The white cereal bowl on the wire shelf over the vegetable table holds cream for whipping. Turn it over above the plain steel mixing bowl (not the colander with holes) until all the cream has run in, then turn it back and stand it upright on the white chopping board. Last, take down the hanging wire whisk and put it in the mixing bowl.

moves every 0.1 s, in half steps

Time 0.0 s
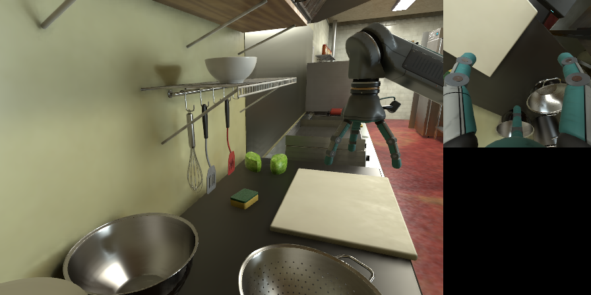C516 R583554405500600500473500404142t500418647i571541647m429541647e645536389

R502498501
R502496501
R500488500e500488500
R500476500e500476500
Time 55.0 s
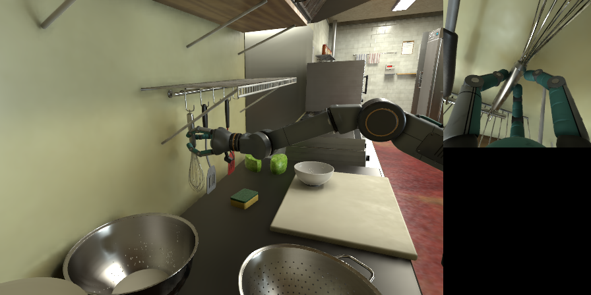C516 R473555471408499540460500408027t500475647i519512647m486509647e600533416

Rt500501499m505496499
Rm505496499
Rm505495499
Rm505495499
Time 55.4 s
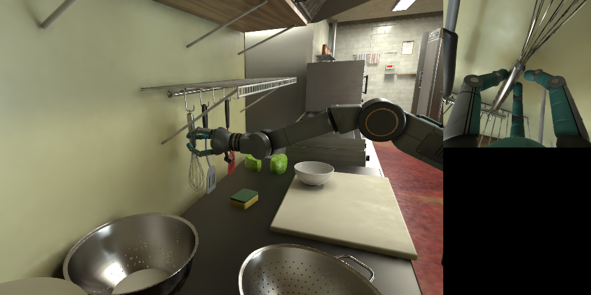C516 R473555471408499540460500408025t500474647i519512647m490508648e600533416

Rm506495499
Ri498498499m503497498
Rt500506498i494496497m506494495
Rt500510497i490494496m510492493
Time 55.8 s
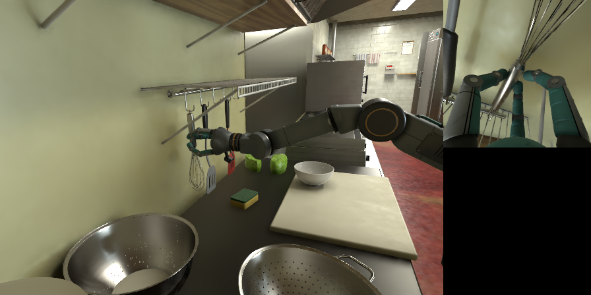C516 R473555471408499540460500408022t500474647i517510646m493507647e600533416

Ri491495496m510492493
Rt500509497
Ri498498499
Rm506491495
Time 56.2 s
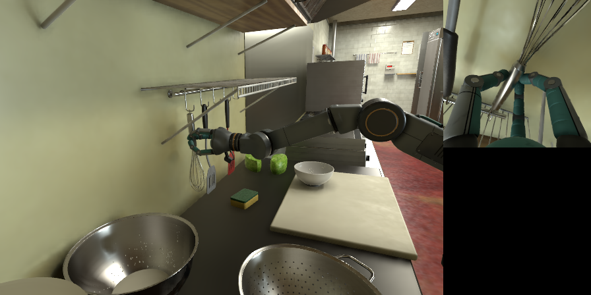C516 R473555471408499540460500408015t500475647i511507644m496507646e600533416

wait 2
R507498499
R512496497499502497500
R523496493
R530494487498502495500i499497499m505490496
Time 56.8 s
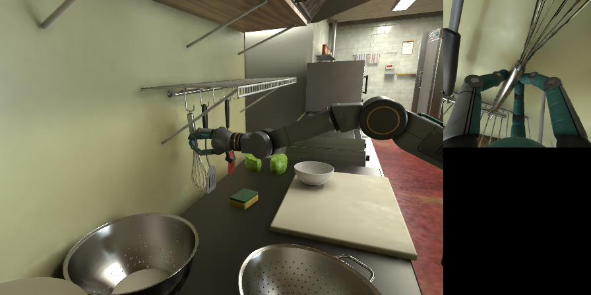C516 R474555471409500541459500409015t500475647i511507644m496507646e601532415

R537492486497500492500
R540488483495500491500
R540486483496500489500
R540484483496500489500
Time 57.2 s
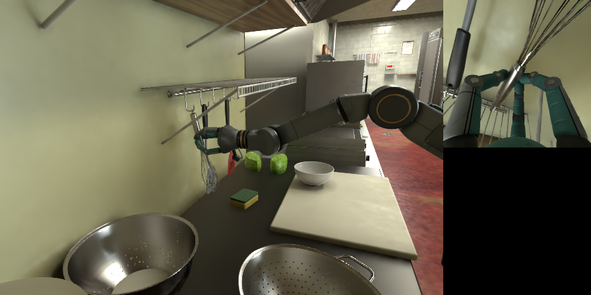C516 R479554469409504541459500409014t500475647i511507643m496507646e605524413

R539482482496500489500
R539480482496500489500m503490495
R538478484496500489500
R538476484494500489500
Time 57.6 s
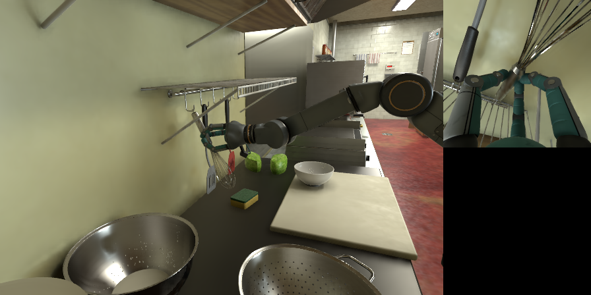C516 R485552466409510541459500409014t500475647i511507643m497506646e610517411

R538474484494500489500
R535472485494500489500t500509496i500498500m503490496
R532472486494500489500
R530470487496500489500
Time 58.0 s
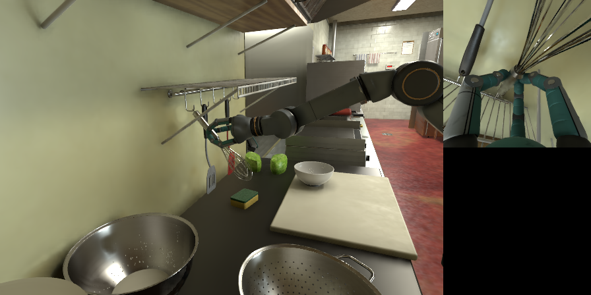C516 R490548464410518540459500409014t500475647i511506644m497506645e615511409

R527470488495500491500
R525470489497500492500
R520470494t500510496m502490496
R515470496
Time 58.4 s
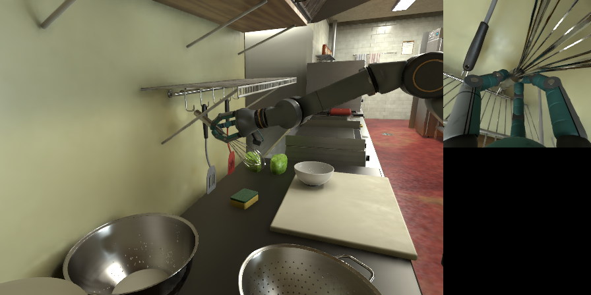C516 R494544462411523540459500409014t500475647i511506644m496506645e619507407

R511470496
R508470497
R505472498m501490497
R504474500
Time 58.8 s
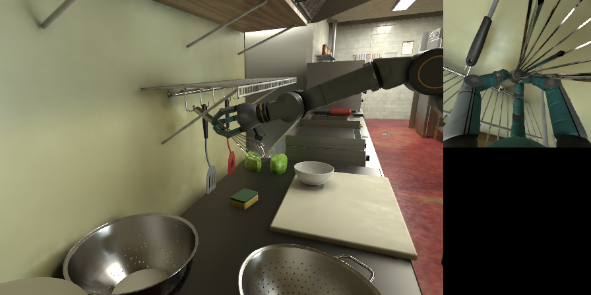C516 R495540462411523540459500409014t500475647i512506644m497506645e621505406

R504476500
R504480500
hold
hold
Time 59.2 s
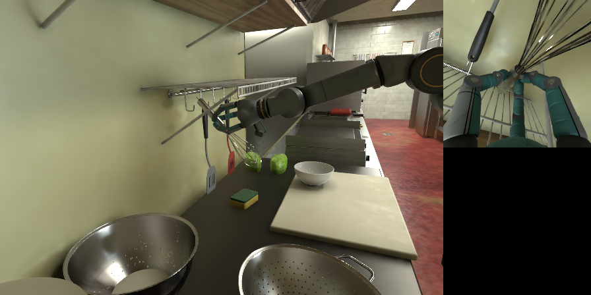C516 R495537462411523540459500409014t500475647i512506644m497506645e621505406

hold
hold
R505498498
R509498495i498498498m500490498
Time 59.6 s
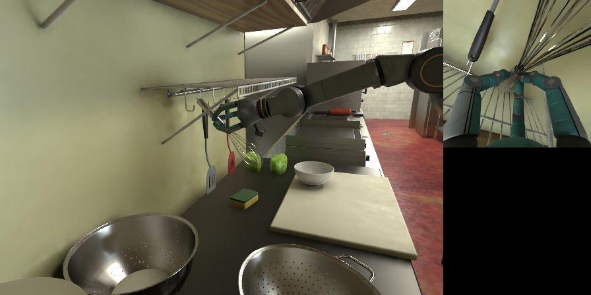C516 R495537462411523540459500409014t500475647i512506644m497506645e621505406

R517502490499500502500
R527506484498498505500
R538512469496498509500
R546520455494498513500
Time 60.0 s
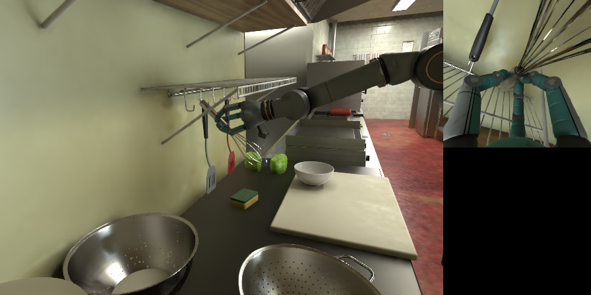C516 R498538460411522539459499409014t500475647i512506644m496506645e624502405

R553526436491496516500
R556534422487496518500
R551540411484496521500
R541546402481498522500
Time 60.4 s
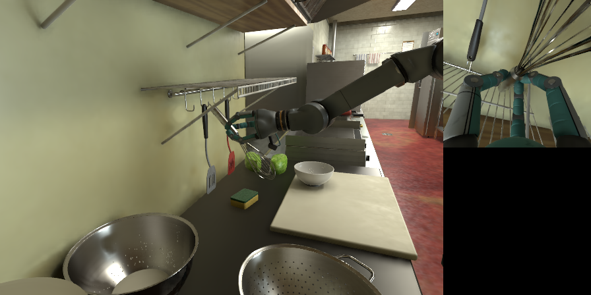C516 R506543448408515537462489408014t500475647i512506644m496506645e629498400

R523554399478498521500
R504556397476500520500
R480552402477504518500
R458542407477506516500
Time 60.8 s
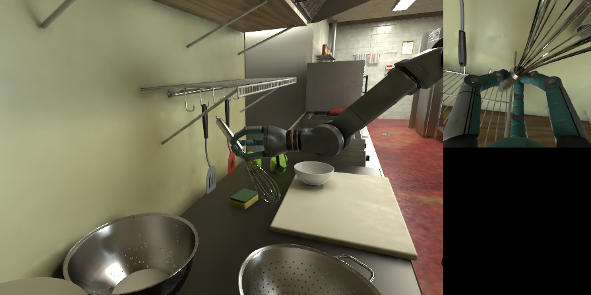C516 R508552432407509535464474411014t500475647i512506644m497506645e627498394

R436524417478506514500
R419504427479506513500
R402484439481508513500
R391468445482508512500
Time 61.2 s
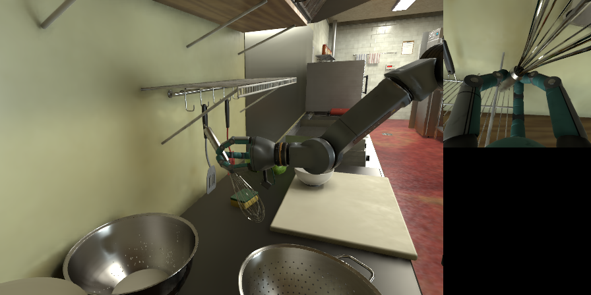C516 R497554420408506538463461416014t500475647i512506644m497506645e618504389

R384458451484508511500
R381452452484508511500
R382454454484508511500
R384460455486508511500
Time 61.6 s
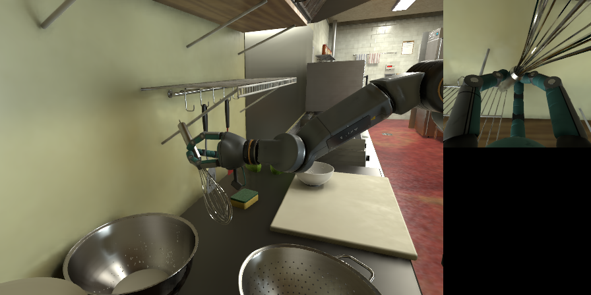C516 R478548413409505542461452422014t500475647i512506644m497506645e607513384

R390476458487508510500
R397494461490508509500
R410520467493508506500
R420542473497508503500
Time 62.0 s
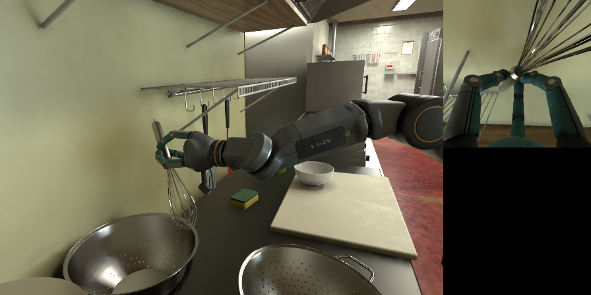C516 R461546406411504546460445427014t500475647i512506644m497506645e594530379

R435562478499508502500
R446574483499508502500
R462582487
R475586491
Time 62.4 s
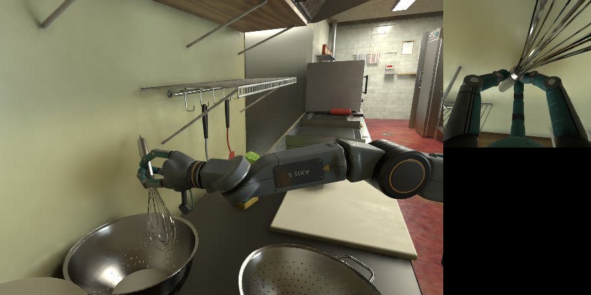C516 R451557403413504550457444429014t500475647i512506644m497506645e584554376

R486582496
R494578499
R497570501
R501560503
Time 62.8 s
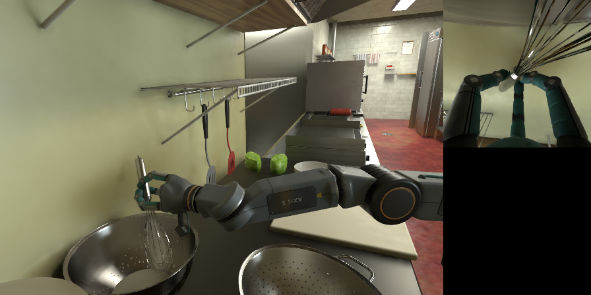C516 R449571402414504550457444429014t500475647i512506644m497506645e582565375

R504546502
R504532502
R504520502
R504512502
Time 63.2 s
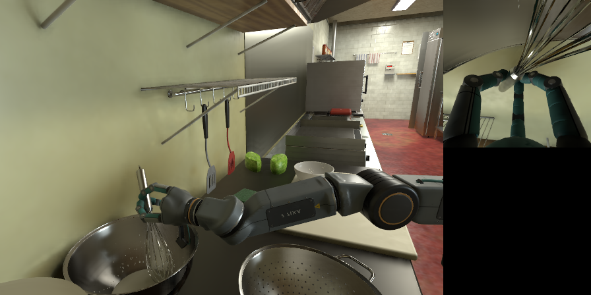C516 R449577402414503550457444429014t500475647i512506644m497506645e581568375

hold
R504500502i499497499m500491498
hold
hold
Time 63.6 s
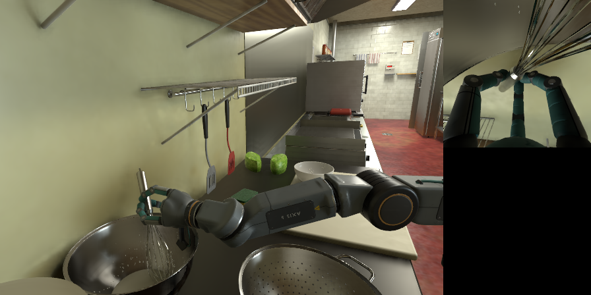C516 R449578402414503550457444429014t500475647i512505644m497506645e581568375

hold
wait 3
R503496503t500505498i499499499m500496499
Rt500501500i499500500m501500500
Rt500498500i502501500m498501500
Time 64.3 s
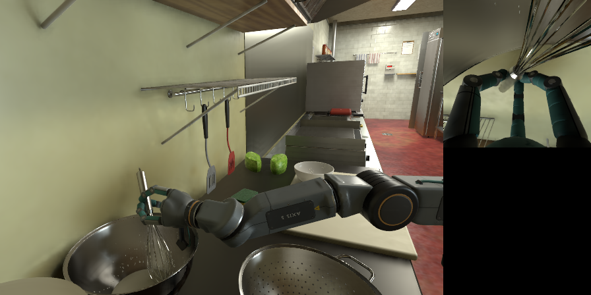C516 R449578403414503550457444429015t500474647i512505644m497506645e581568375

R504496502t500496500i504502500m496502500
Rt500490499i510506501m483508500
Rt500482499i518512502m471514501
Rt500489500i517511503
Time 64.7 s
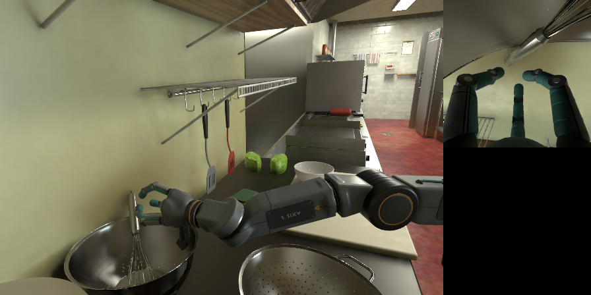C516 R449578403414503550457444429038t500463647i521511645m484513646e581568375

Rt500498500i512508502m483507501
Ri506504501
Ri503502500
hold
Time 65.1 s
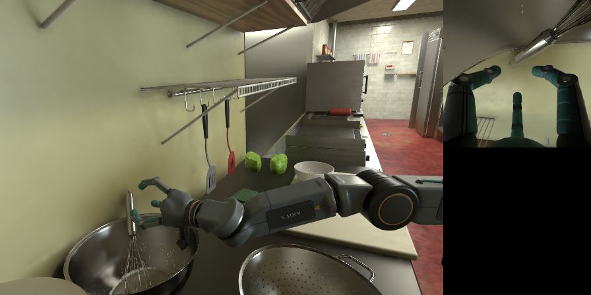C516 R449578403414503550457444429061t500461647i533519647m467519646e581568375

Rm499500500
hold
hold
R504490502
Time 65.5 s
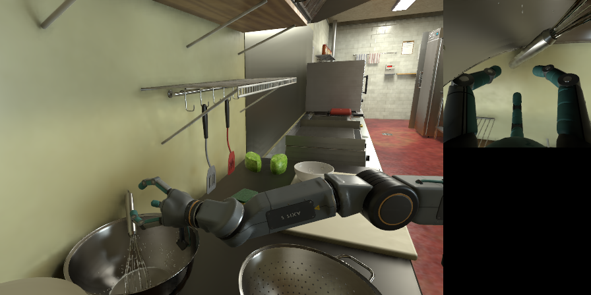C516 R449578403414503550457444429062t500461647i534519646m467519646e581568375

R504482502
R505466502
R508450501t500494500i505503500m494503500
R513428501
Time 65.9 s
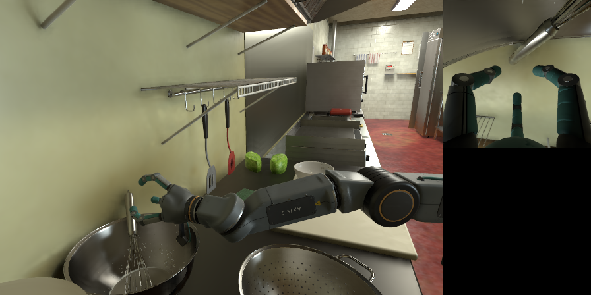C516 R449575403414503550457444429064t500460647i535520646m466520646e582565375

R522412501
R539404500503498499500t500486500i513508500m488507500
R559402500505494498500t500485500i514508500m487508500
R583404500509488495500
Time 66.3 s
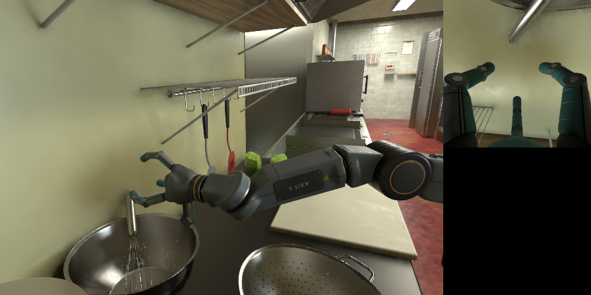C516 R453561402413503549457445428091t500446647i546527647m454526647e586548376

R606412499511484494500
R622422497515480491500t500498500
R631432495515478491500
R624442496515480491500
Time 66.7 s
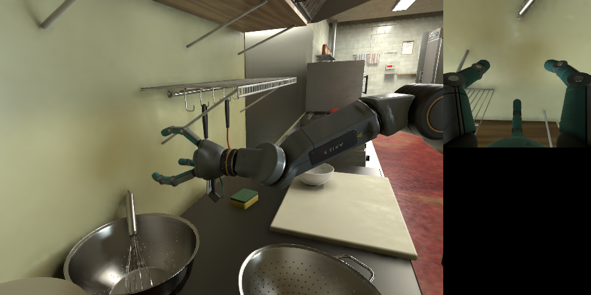C516 R470548402409502541463452420103t500440647i551530646m449530646e601520378

R609452496512482492500m499500500
R584464498510486493500
R558476497507490494500
R535486500505494498500
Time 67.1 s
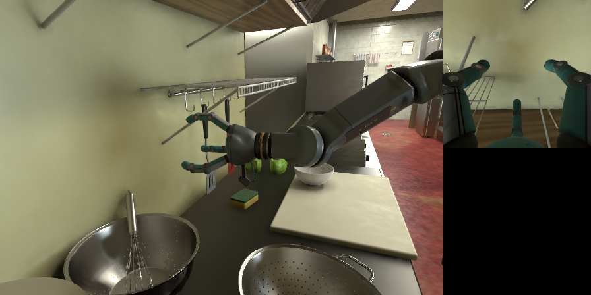C516 R485541401406503533469458415103t500440647i552530646m448530647e615506381

hold
hold
hold
hold
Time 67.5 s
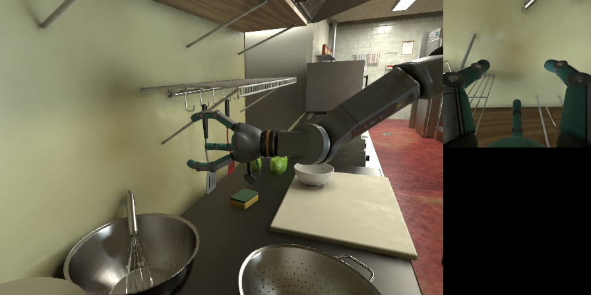C516 R487541401405503532470460414103t500440647i552530646m448530647e617504381

hold
hold
R500498500
hold
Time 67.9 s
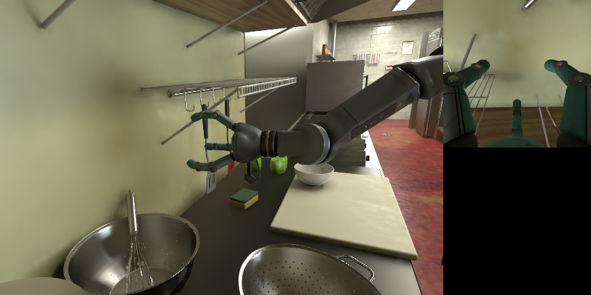C516 R487541401405503532470460414103t500440647i552530646m448530647e617504381

R499498502
hold
hold
R502498501
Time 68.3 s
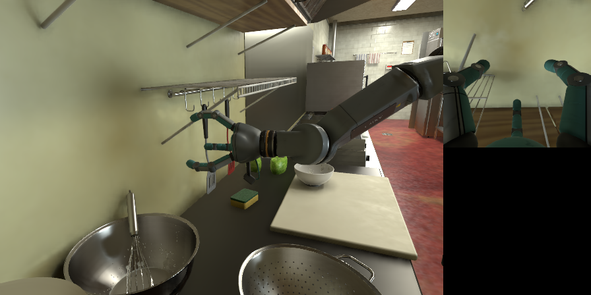C516 R486541401405503532470460414103t500440647i552530646m448530647e616504381

hold
hold
hold
hold
